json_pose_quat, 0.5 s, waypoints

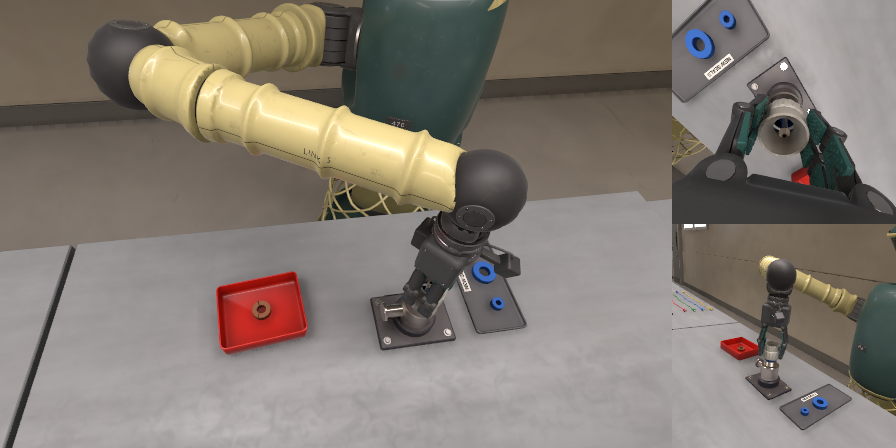R 646 114 984, 1 1 -100, 90 -44 0, 52. Base. Camera 931 20 1498, -57 -13 -81, -26 96 4
{"arm": {"position": [0.646, 0.114, 0.984], "rotation": [0.001, -0.848, -0.529, -0.004], "gripper": 0.052}, "base": [0.000, 0.000, 0.000]}

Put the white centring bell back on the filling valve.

{"arm": {"position": [0.645, 0.114, 0.965], "rotation": [0.002, -0.848, -0.529, -0.005], "gripper": 0.042}}
